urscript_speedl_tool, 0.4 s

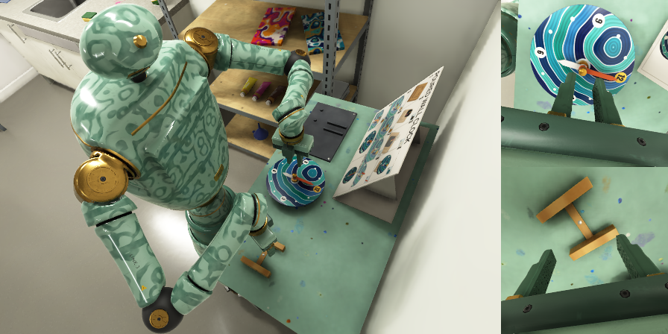R -113 804 291, -2 100 0, -61 -1 79, 80. L 6 760 528, 1 100 -1, 89 -1 -45, 24. Base. Camera 903, -15 82 56, 98 18 0

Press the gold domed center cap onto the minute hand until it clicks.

speedl(in_tool([0.000, 0.000, 0.000, 0.00, 0.00, 0.00]), a=5) # right
rq_move(69) # right
speedl(in_tool([0.031, 0.002, -0.078, 0.00, 0.00, 0.00]), a=5) # left
rq_move(200) # left
set_base([0.000, 0.000, 0.000])
